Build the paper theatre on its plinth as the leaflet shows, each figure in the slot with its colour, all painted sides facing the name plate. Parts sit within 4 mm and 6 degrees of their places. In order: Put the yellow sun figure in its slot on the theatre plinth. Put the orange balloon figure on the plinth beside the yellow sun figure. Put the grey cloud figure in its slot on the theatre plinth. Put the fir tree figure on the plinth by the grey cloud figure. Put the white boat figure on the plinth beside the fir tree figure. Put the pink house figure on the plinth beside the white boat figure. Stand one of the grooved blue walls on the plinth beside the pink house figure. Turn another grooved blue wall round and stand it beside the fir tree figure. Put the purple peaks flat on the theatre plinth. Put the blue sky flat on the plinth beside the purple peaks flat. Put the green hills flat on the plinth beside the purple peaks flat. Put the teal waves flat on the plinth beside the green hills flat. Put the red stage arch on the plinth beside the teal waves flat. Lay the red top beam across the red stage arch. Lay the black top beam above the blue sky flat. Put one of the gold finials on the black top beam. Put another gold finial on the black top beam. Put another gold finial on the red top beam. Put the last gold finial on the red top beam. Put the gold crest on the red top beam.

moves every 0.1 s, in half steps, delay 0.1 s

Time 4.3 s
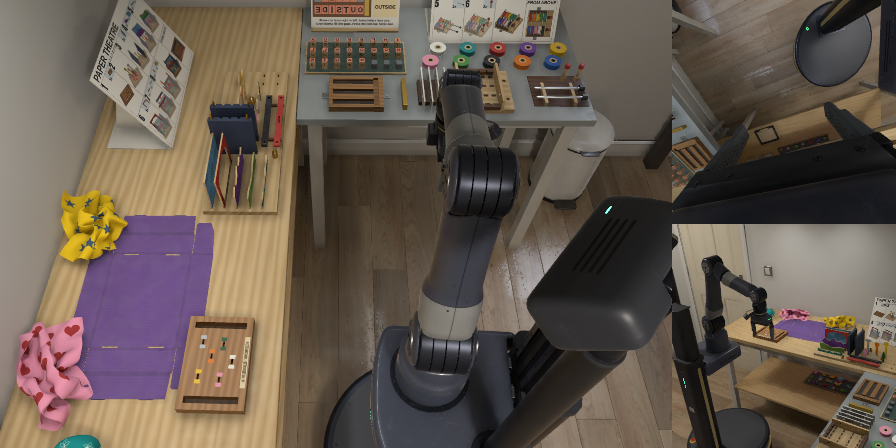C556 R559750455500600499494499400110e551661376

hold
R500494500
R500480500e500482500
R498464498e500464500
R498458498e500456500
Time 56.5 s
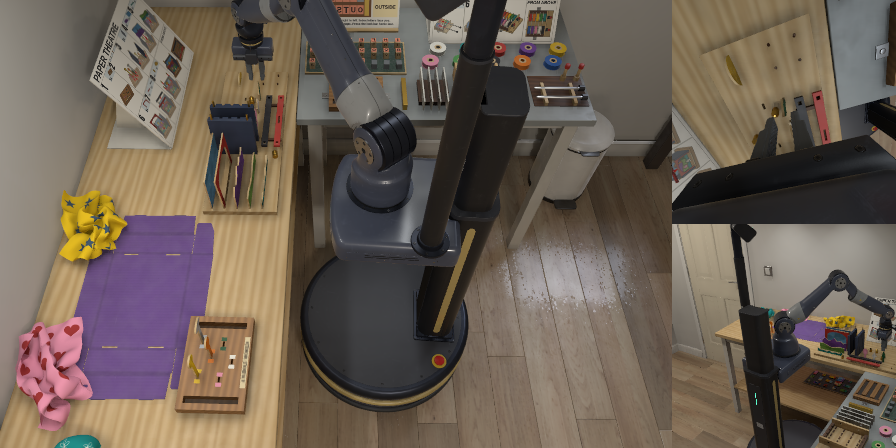C556 R443799581500600500600500499022e483687528

R500540498
R502536500
R502528500
R502516500
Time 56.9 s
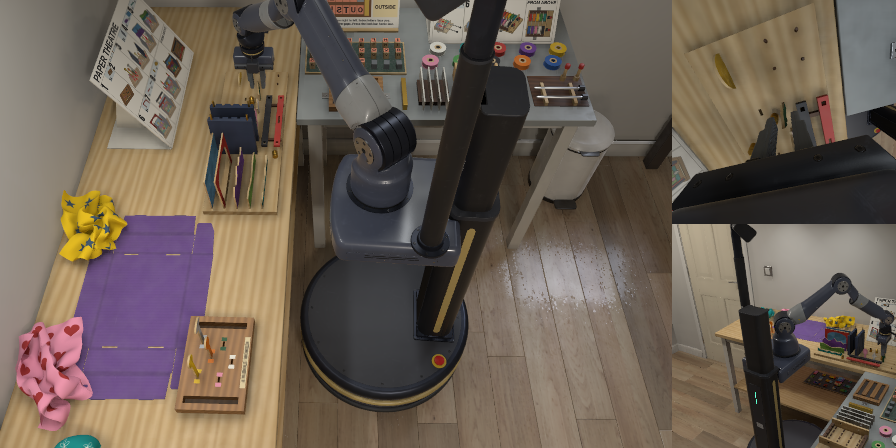C556 R443807581500600499600500499022e481692530

hold
R502500498
R500498498500500500478
hold
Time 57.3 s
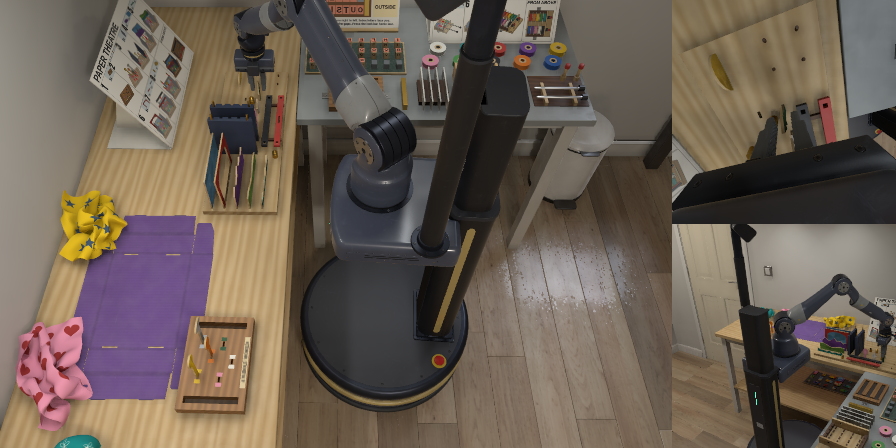C556 R443809581500600499600500499021e480693531

hold
hold
hold
hold
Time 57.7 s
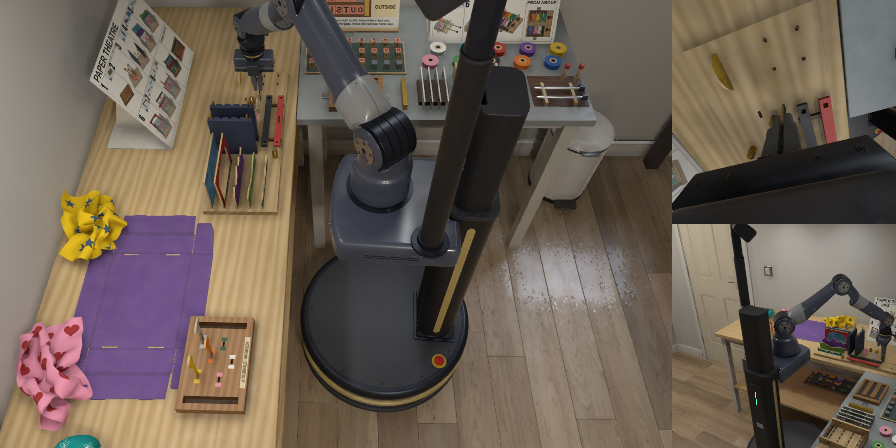C556 R443809581500600499600500499003e480693531

R502484500
R502466498
R502444498
R500424498
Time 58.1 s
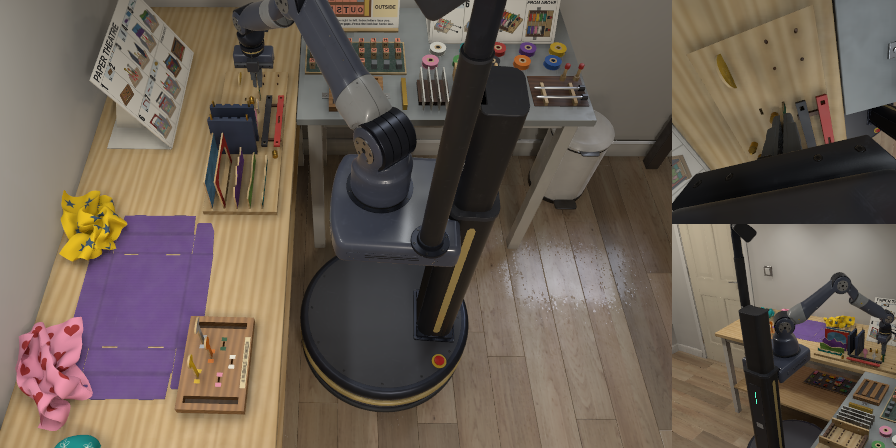C556 R443804581500600499600500499003e481691530

R502398498
R501382492
R501382468
R499394436
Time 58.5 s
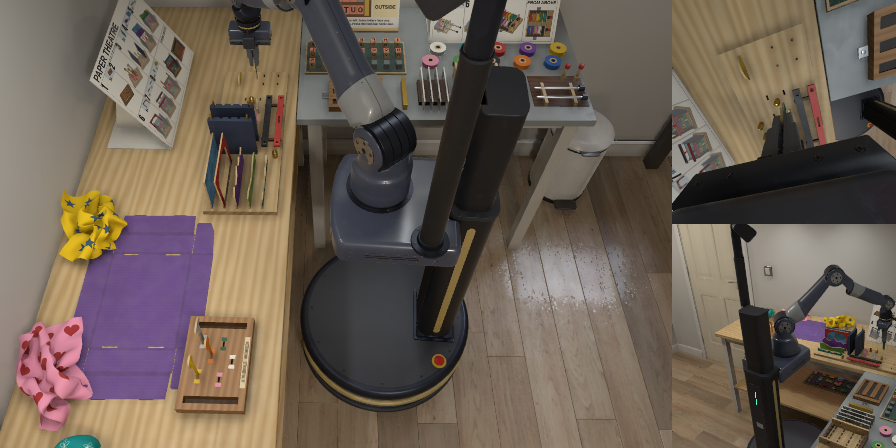C556 R442781579500600500600500499003e486680523

R498416406
R498440386
R499460375
R498474371
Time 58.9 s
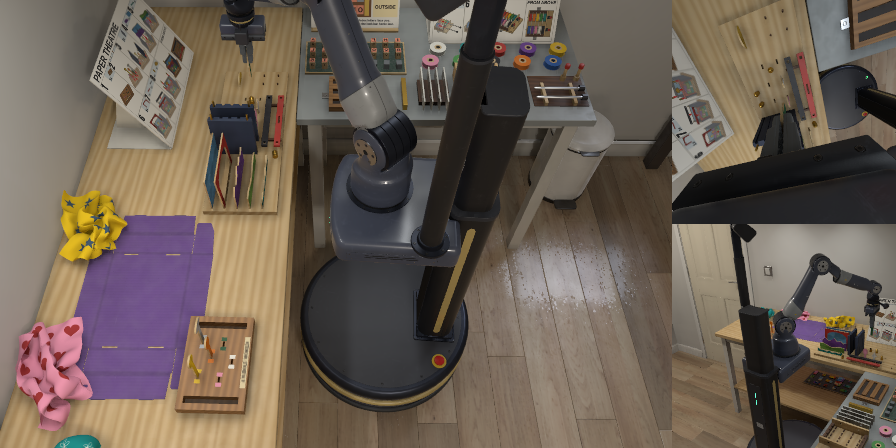C556 R442764558500600500600500499003e492665507

R496484368
R496490368
R498494367
R498500365
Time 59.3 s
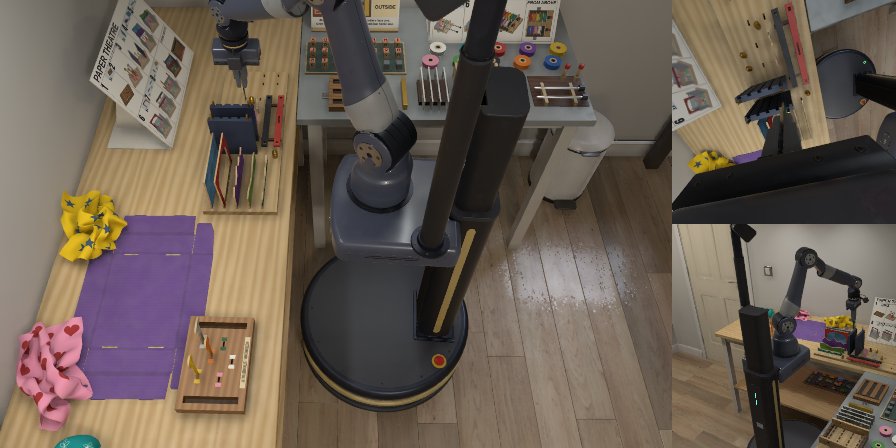C556 R441761530501600500600499499003e498656490

R496504368
R496506370
R498510367
R498514367
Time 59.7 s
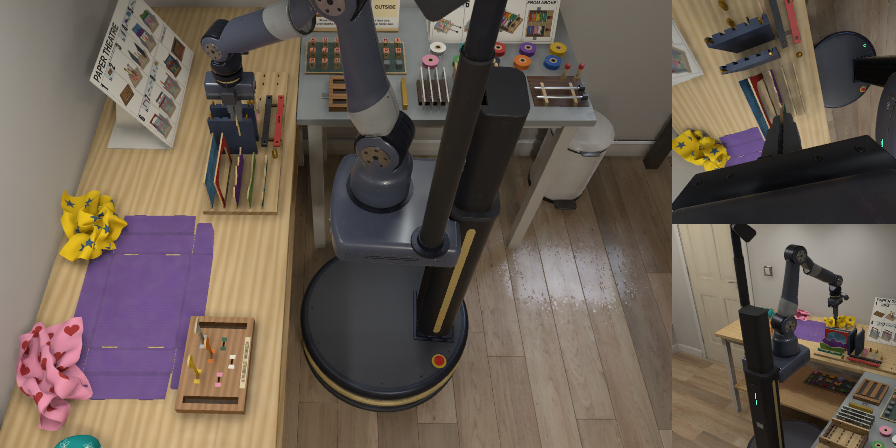C556 R440762500501600501600499499003e503652478

R496514370
R496516368
R496520368498500502500
R496522370
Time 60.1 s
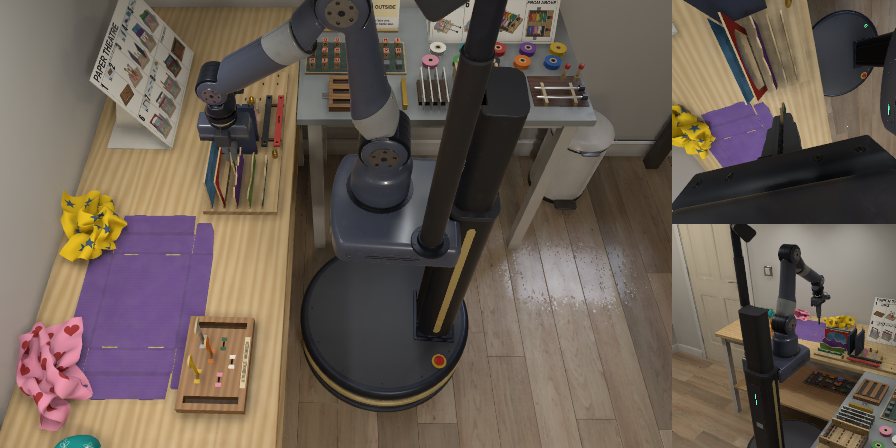C556 R439765472500600501600500499003e504651470

R496524370
R496526372
R496528372
R496530370
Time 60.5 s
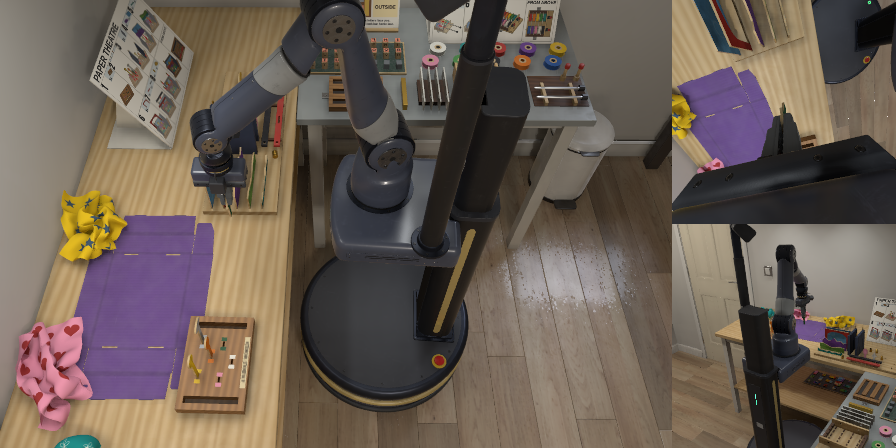C556 R439770443500600501600500499003e499653461

R496534372
R496536372
R495540374
R495544374
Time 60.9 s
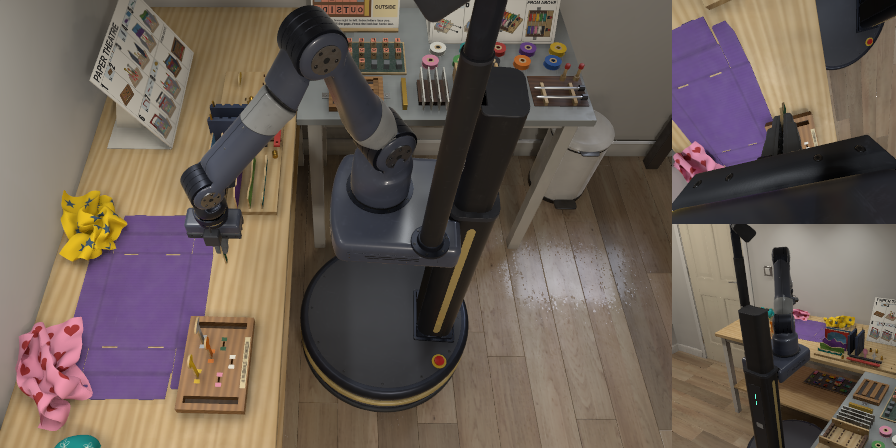C556 R438777415500600501600500499003e491658448

R497548376
R497554382
R497562398
R497564420
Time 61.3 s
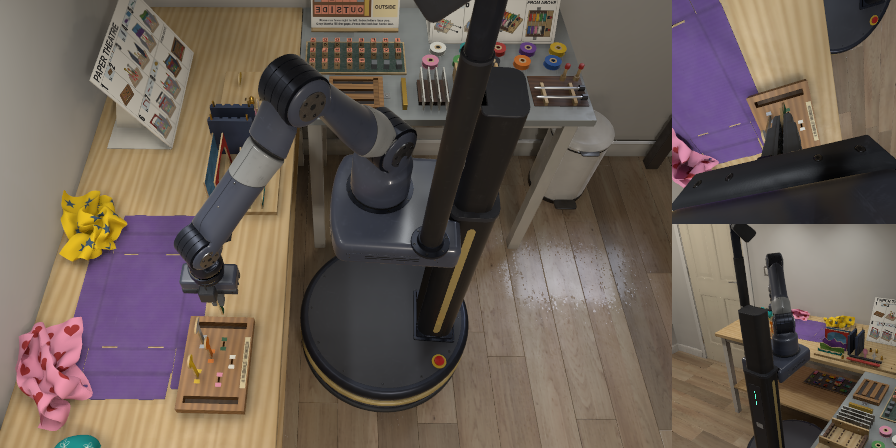C556 R437788389500600501600500499003e484669431

R499554452
R500544478
R499528494
R500516500
